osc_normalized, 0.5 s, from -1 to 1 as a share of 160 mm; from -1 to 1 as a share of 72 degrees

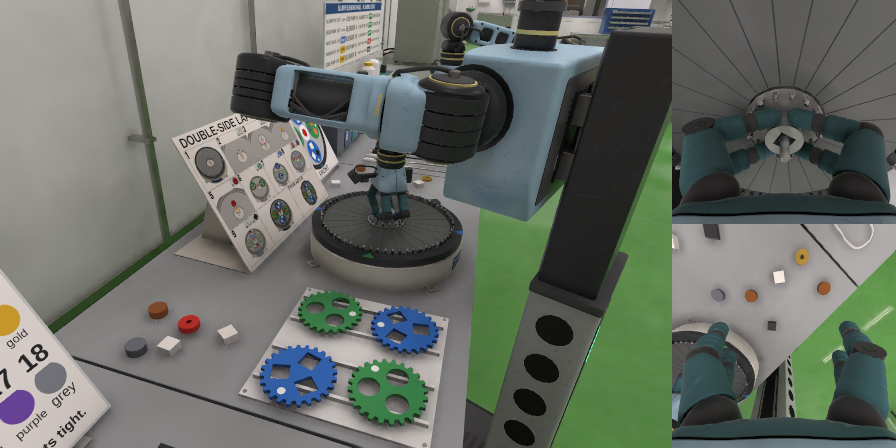R 343 -332 224, 0 0 -100, -50 -86 0, 112, tips 19 -66 131, 19 66 131, -19 66 131, -19 -66 131. L 279 19 62, 0 0 -100, 81 -59 0, 4, tips 19 10 107, 19 -10 107, -19 -14 109, -19 14 109. Base. Camera -170 751 503, 55 -69 -47, -77 -64 3

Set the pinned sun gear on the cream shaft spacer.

[0.004, -0.004, -0.009, 0.000, 0.000, 0.000, -0.83, 0.000, 0.056, 0.000, 0.000, -0.055, 0.000, 0.000, -0.056, 0.000, 0.000, 0.056, 0.000, 0.002, 0.000, 0.020, -0.002, -0.006, 0.000, 0.97, 0.000, 0.025, 0.007, 0.000, -0.031, 0.015, 0.000, -0.027, 0.015, 0.000, 0.027, 0.014, 0.000, 0.000, 0.000]
